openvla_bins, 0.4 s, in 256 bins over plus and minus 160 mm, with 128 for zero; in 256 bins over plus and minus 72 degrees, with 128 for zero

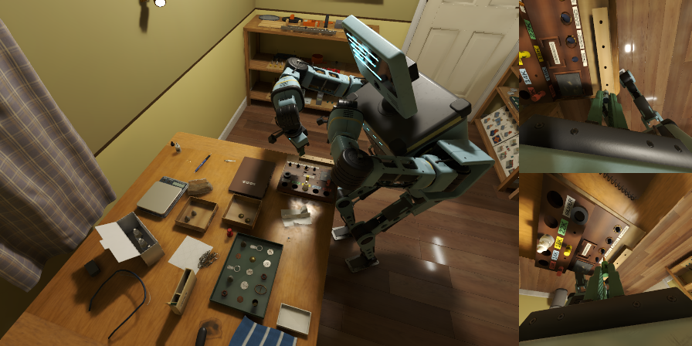R 167 -89 1068, 33 52 79, -44 -65 62, 11. L 318 -91 1123, 0 69 72, 59 -58 56, 11. Base. Camera 843, 0 -69 -72

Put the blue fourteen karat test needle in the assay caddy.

125 149 116 128 127 126 19 128 127 125 128 127 127 18 128 128 128
